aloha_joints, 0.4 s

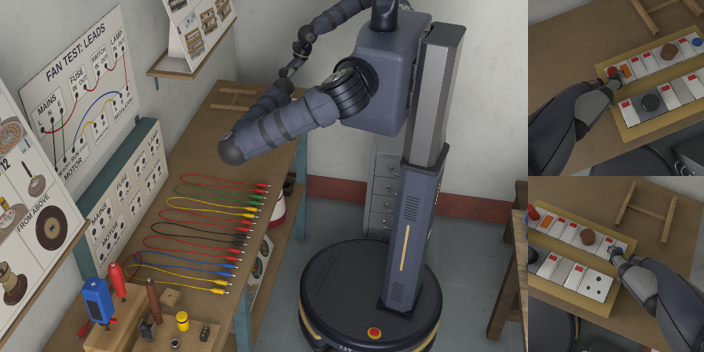R joints 92 68 -119 112 88 -42 38, 425 -252 852, -43 27 -86, 90 21 -39, 0, tips 64 96 80, 23 81 106, 5 84 111, -13 78 106, -31 69 91. L joints 58 26 -87 121 40 -82 116, 378 -35 853, -27 -44 -86, -90 -19 39, 0, tips 64 -95 80, 23 -81 106, 5 -84 111, -13 -79 106, -32 -69 91. Torso joints 701. Base. Camera -339 1420 1947, 37 -68 -63, -89 -45 -3
[1.006, 0.461, -1.513, 2.116, 0.691, -1.433, 2.028, 0.00, 0.064, -0.095, 0.080, 0.023, -0.081, 0.106, 0.005, -0.084, 0.111, -0.013, -0.079, 0.106, -0.032, -0.069, 0.091, 1.600, 1.192, -2.085, 1.952, 1.538, -0.730, 0.670, 0.00, 0.064, 0.096, 0.080, 0.023, 0.081, 0.106, 0.005, 0.084, 0.111, -0.013, 0.078, 0.106, -0.031, 0.069, 0.091, 0.701, 0.000, 0.000, 0.000]

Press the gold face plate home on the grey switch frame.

[1.087, 0.533, -1.416, 2.243, 0.845, -1.527, 2.025, 0.00, 0.064, -0.096, 0.080, 0.023, -0.081, 0.105, 0.005, -0.084, 0.111, -0.013, -0.079, 0.106, -0.032, -0.069, 0.091, 1.699, 1.280, -2.005, 1.955, 1.677, -0.906, 0.553, 0.00, 0.064, 0.096, 0.079, 0.023, 0.080, 0.105, 0.005, 0.084, 0.111, -0.013, 0.078, 0.106, -0.031, 0.068, 0.091, 0.702, 0.000, 0.000, 0.000]
